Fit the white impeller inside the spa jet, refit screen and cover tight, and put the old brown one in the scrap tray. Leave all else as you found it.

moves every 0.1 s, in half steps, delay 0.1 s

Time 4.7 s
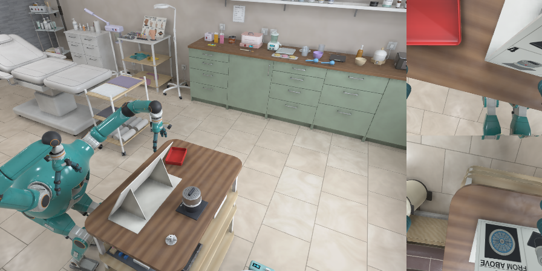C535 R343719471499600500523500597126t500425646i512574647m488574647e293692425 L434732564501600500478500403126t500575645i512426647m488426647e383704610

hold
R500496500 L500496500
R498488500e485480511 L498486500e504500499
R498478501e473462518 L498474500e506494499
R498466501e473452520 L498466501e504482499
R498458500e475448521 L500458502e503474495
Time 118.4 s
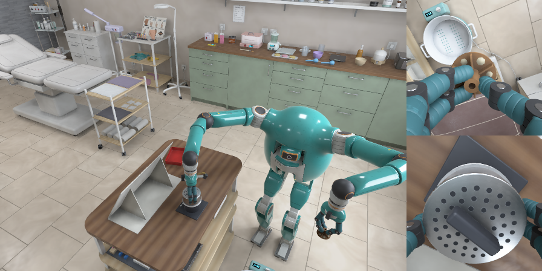C535 R484758485499600501513501401085t500448646i512551647m488550647e501692558 L623732415500600500562500421003t500512645i512491647m488491646e693672442

hold
R504500499498500500500t500518500i500485500m500486500
R504500499498502500500t500506500i500495500m500495500
Rt500499500i500501500m500501500
R504500501498494500500t500498500i500502500m500502500
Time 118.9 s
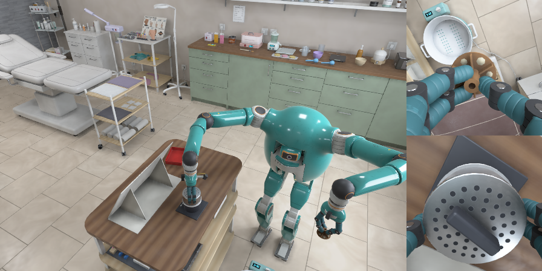C535 R484758485500600501510501400086t500448646i512551647m488551647e502692557 L623732415500600500562500421003t500512645i512491647m488491646e693672442

R504500501498478500500t500497500i500503500m500503500
R504500499498460500500t500496500i500504500m500504500
R502500500500436500500t500493500i500507500m500508500
R500500500500414500500t500495500i500505500m500506500
R498500500500404500500m500503500
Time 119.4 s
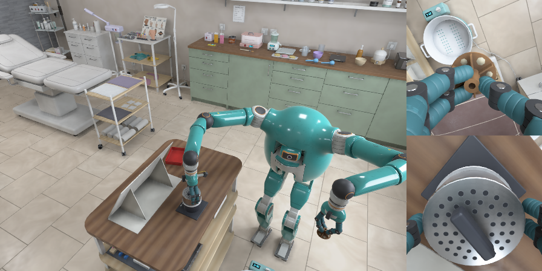C535 R485758485500600500539500408097t500442646i512557647m488556647e501693558 L623732415500600500562500421003t500512645i512491647m488491646e693672442

R500500500500402502500
R500500500500402502500
R500500500500402502500e500494500
R500500498502404500500
R500498498501404502500
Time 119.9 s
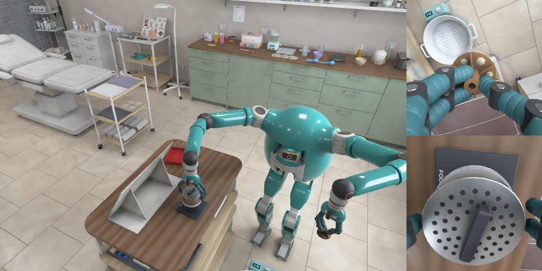C535 R484758485500600499597500475103t500439646i512559647m488559647e501693558 L623732415500600500562500421003t500512645i512491647m488491646e693672442

R500500500500402502500
R500500502500402500500
R500500500500402500500
R500500500500402500500
R500502500501402502500
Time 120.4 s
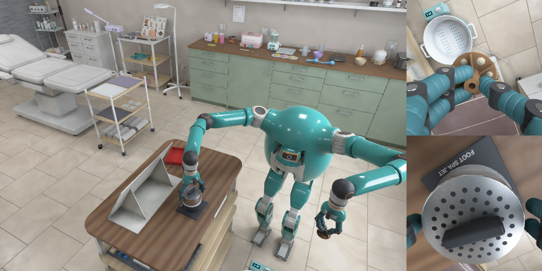C535 R484757485500600499578500563103t500439646i512559647m488559647e501694558 L623732415500600500562500421003t500512645i512491647m488491646e693672442

R500500500500404502500
R500500500500404500500
R500500500500402502500
R500500500500402502500
R500500500500410500500
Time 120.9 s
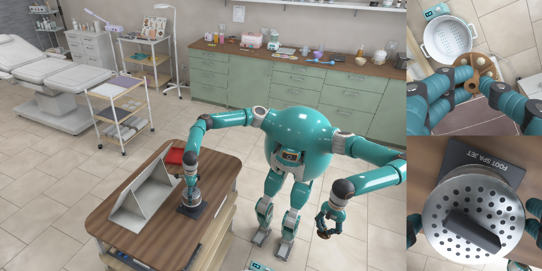C535 R484758485500600500506500600103t500439646i512559647m488559647e501696558 L623732415500600500562500421003t500512645i512491647m488491646e693672442

R500500500500444500500
R500500500500480500500
R500500500
hold
Rt500505500i500497500m500498500
Rt500512500i500489500m500490500
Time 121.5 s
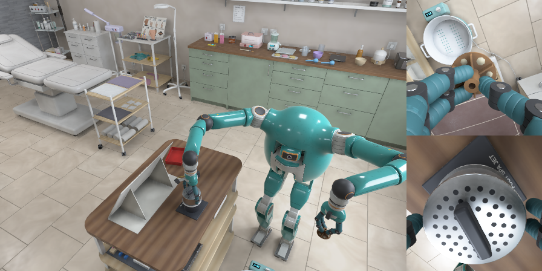C535 R484758485500600499455501589103t500439646i512559647m488559647e501696558 L623732415500600500562500421003t500512645i512491647m488491646e693672442

hold
Rt500508500i500490500m500490500
Rt500499500i500499500m500501500
Rt500509501i500492501m500494501
Rt500519500i500485500m500488500
Rt500521500i500484500m500486500
R500500500502508500500t500524498i500480499m500482499
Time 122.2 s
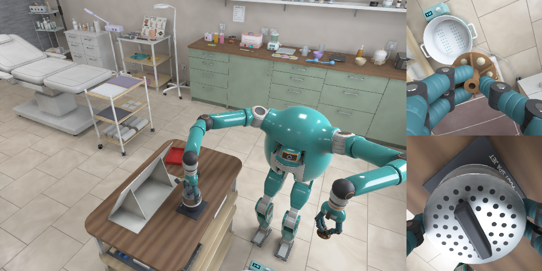C535 R485757485500600499455501589087t500447646i512551647m488551647e501696558 L623732415500600500562500421003t500512645i512491647m488491646e693672442

R500500500500542500500t500524498
R500502500500580500500i500480499e500490498
R500502502500598500500
R500500502500602500500
R500500502500600498500
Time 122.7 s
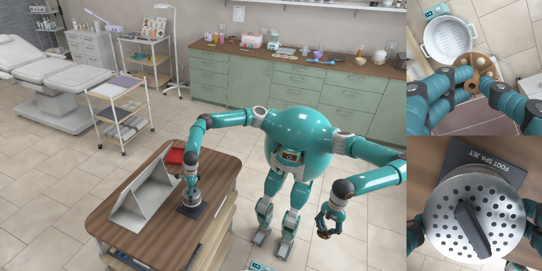C535 R485758485500600499513501599086t500448646i512551647m488550647e501695558 L623732415500600500562500421003t500512645i512491647m488491646e693672442

R500500500500600498500
R500500502500602498500
R500500502500602498500
R500500502500602498500
R501500502500600498500
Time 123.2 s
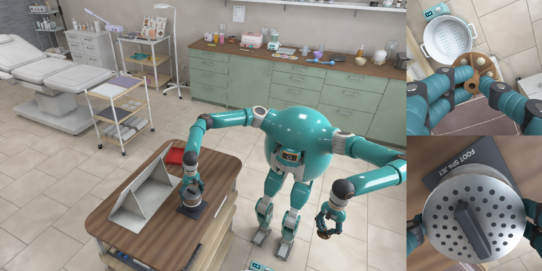C535 R484758485500600499589500546086t500447646i512550647m488550647e501695558 L623732415500600500562500421003t500512645i512491647m488491646e693672442

R501500502500600498500
R501500502500600498500
R501500502500602498500e502490500
R501500502499602498500
R501500502499600498500
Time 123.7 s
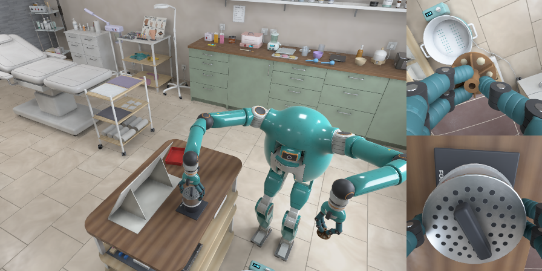C535 R484758485499600500593501463086t500447646i512550647m488550647e501693558 L623732415500600500562500421003t500512645i512491647m488491646e693672442

R503500503499598496500
R504500501499584496500
R504500501499564498500
R504500501499546498500
R504500501499532498500
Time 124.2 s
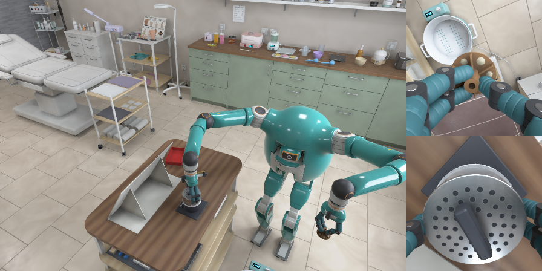C535 R484758485499600501537501407085t500448646i512551647m488550647e501693557 L623732415500600500562500421003t500512645i512491647m488491646e693672442

R504500501498518500500
hold
hold
R498498500t500518500i500486500m500486500
R498496500498506500500t500506500i500495500m500495500
Rt500499500i500501500m500501500
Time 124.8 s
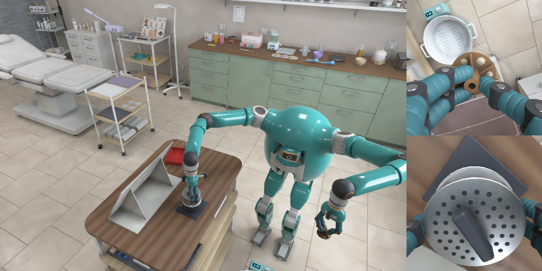C535 R485758485500600501525501403086t500448646i512550647m488551647e501693558 L623732415500600500562500421003t500512645i512491647m488491646e693672442

R498494500t500498500i500502500m500502500
R500486500t500497500i500503500m500503500
R500480500t500496500i500504500m500504500
R500470500t500491500i500510500m500509500
R500460500t500493500i500508500m500507500
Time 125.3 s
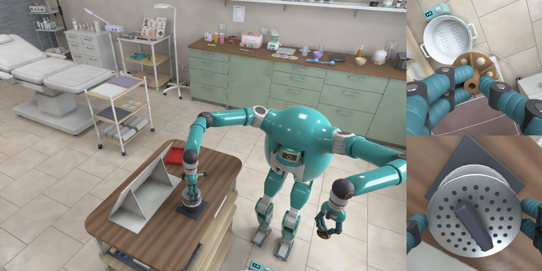C535 R484755485500600500522500403093t500444646i512553647m488554647e501692558 L623732415500600500562500421003t500512645i512491647m488491646e693672442

R502450500
R504444501500498500500
R507448506500486500500
R513458513500476500500
R520470521502472500500
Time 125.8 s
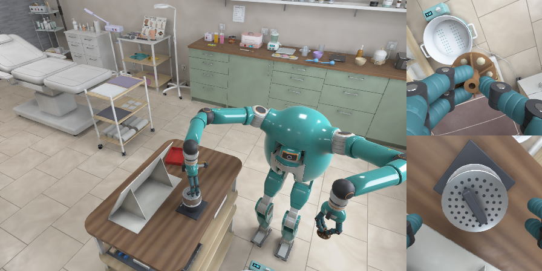C535 R485741486500600499529499404107t500437646i512561647m488561647e502686559 L623732415500600500562500421003t500512645i512491647m488491646e693672442

R525474526502470500500
R527478527500470500500
R527480527500470500500
R527484527500470498500
R525486526500474498500
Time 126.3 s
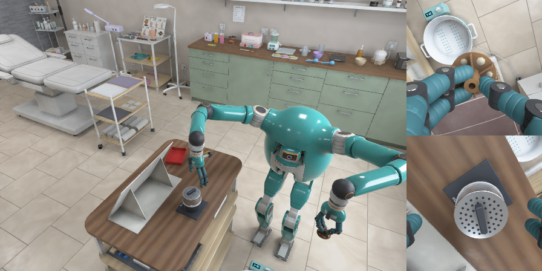C535 R492734493499600499555500416107t500437646i512561647m488561647e501683567 L623732415500600500562500421003t500512645i512491647m488491646e693672442

R515494516502484500500
R505498505
hold
hold
hold
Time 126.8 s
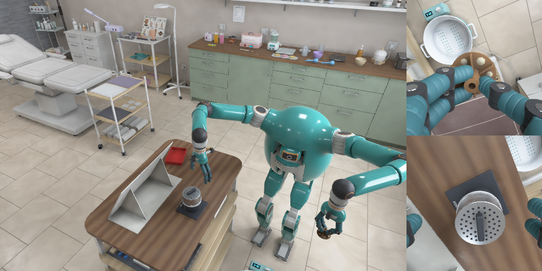C535 R495733496499600500563500422107t500437646i512561647m488561647e500682570 L623732415500600500562500421003t500512645i512491647m488491646e693672442

B500500497
B500500491
B500500485
B500500479
B500500473
B500500468
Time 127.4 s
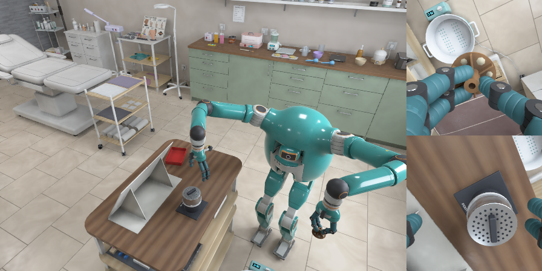C535 R492733502500600500559500419107t500437646i512561647m488561647e501682576 L616732416500600500558500419003t500512645i512491647m488491646e687672440

B500500462
B500500457
B500500451
B500500446
B500500442
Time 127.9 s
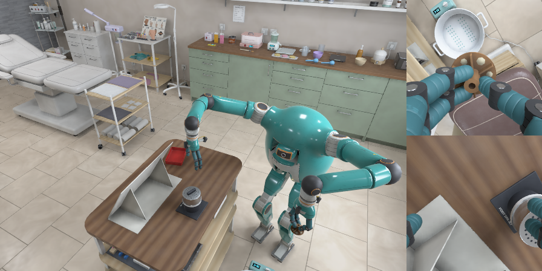C535 R484733525500600500546500411107t500437646i512561647m488561647e504682597 L594732420500600500545500411003t500512645i512491647m488491646e668672433

B500500438
B500500434
B500500430
B500500427
B500500424
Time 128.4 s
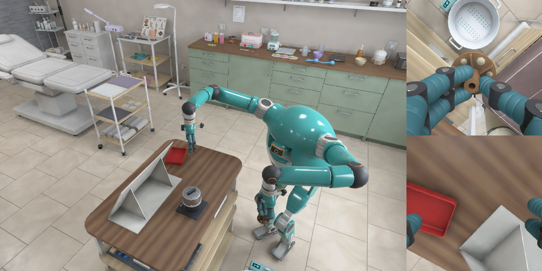C535 R479733559500600500526500403107t500437646i512561647m488561647e516682628 L564732433500600500525500403003t500512645i512491647m488491646e635672430

B500500422
B500500420
B500500418
B500500417
B500500416
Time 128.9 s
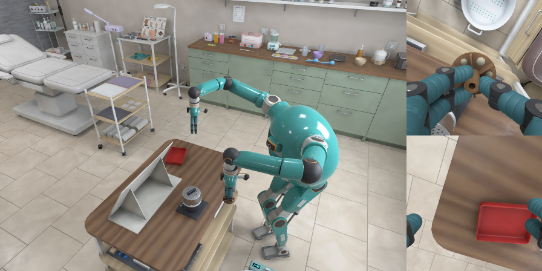C535 R486733610500600500493500400107t500437646i512561647m488561647e541682661 L525732464500600500492500400003t500512645i512491647m488491646e595672436

B500500416
B500500416
B500500416
B500500418
B500500419
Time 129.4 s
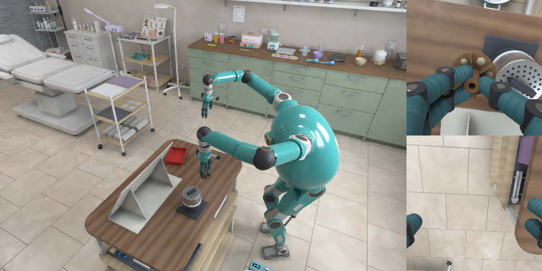C535 R509733656500600500462500408107t500437646i512561647m488561647e577682687 L499732505500600500460500408003t500512645i512491647m488491646e556672456

B500500422
B500500424
B500500426
B500500429
B500500433
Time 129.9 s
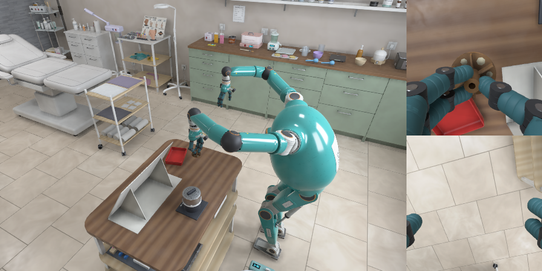C535 R542733689500600500436500423107t500437646i512561647m488561647e616682699 L488732548500600500435500424003t500512645i512491647m488491646e528672485

B500500437
B500500441
B500500446
B500500451
B500500456
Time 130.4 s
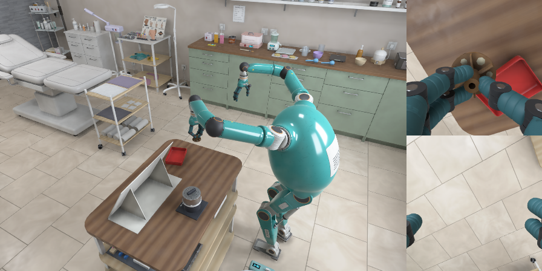C535 R574733708500600500420500440107t500437646i512561647m488561647e648682700 L488732583500600500419500441003t500512645i512491647m488491646e512672513

B500500461
B500500466
B500500472
B500500478
B500500485
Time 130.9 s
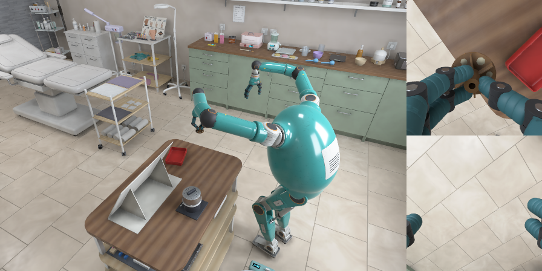C535 R594733715500600500412500452107t500437646i512561647m488561647e667682697 L492732603500600500412500453003t500512645i512491647m488491646e506672531

B500500491
hold
hold
hold
L481512492
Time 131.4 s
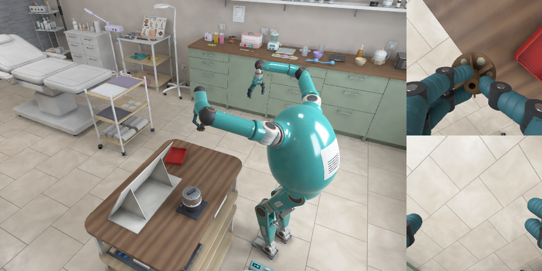C535 R600733717500600500411500455107t500437646i512561647m488561647e672682696 L494732609500600500410500456003t500512645i512491647m488491646e505672535

L461524483
L445536473
L435544469
L430548467
L426550464500500500500
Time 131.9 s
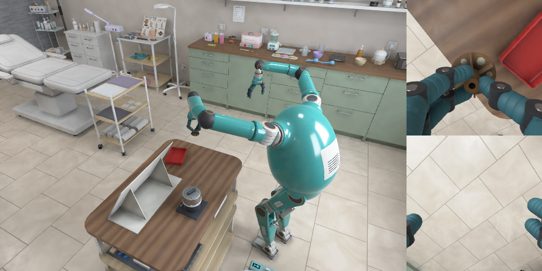C535 R600733717500600500411500455107t500437646i512561647m488561647e671682696 L483739604500600500410500456003t500512645i512491647m488491646e504676532

L424552464
L426552464
L432550468500500500500
L439546471
L452542478
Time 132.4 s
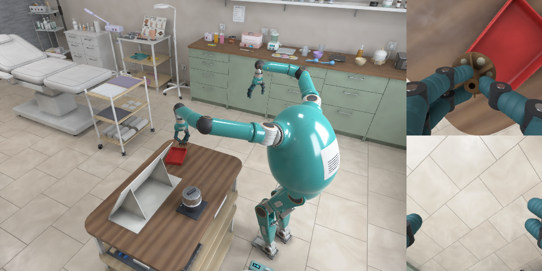C535 R600733717500600500411500455107t500437646i512561647m488561647e671682696 L463754594501600500410501456003t500512645i512491647m488491646e502683532

L466534486e498514510
L483518492e498504508
hold
L500500500
hold
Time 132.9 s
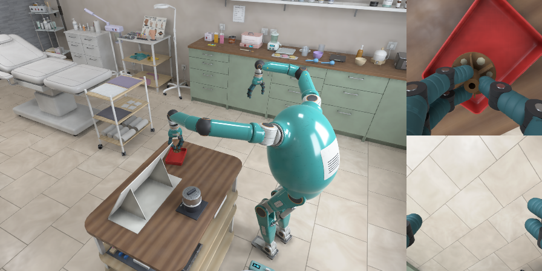C535 R600733717500600500411500455107t500437646i512561647m488561647e672682696 L455760590501600500410501456003t500512645i512491647m488491646e501687534

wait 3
L500498502
hold
L501500502
hold
L500500500
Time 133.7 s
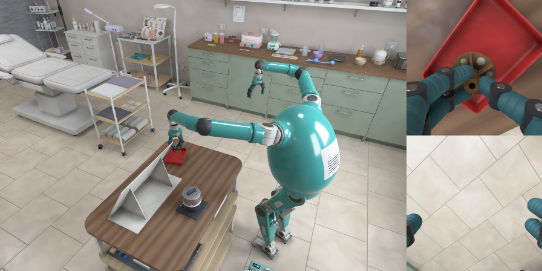C535 R600733717500600500411500455107t500437646i512561647m488561647e671682696 L455761590501600500410501456003t500512645i512491647m488491646e501687534

L498512501
L497536505500500498500
L496548507
L497542503
L500532502
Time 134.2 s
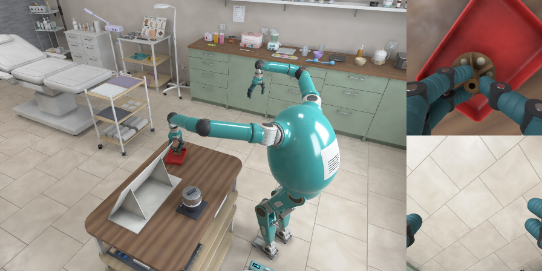C535 R600733717500600500411500455107t500437646i512561647m488561647e671682696 L454767591502600500410502456003t500512645i512491647m488491646e501690537

L500526498
L500520500
L500516500
L500510500
hold
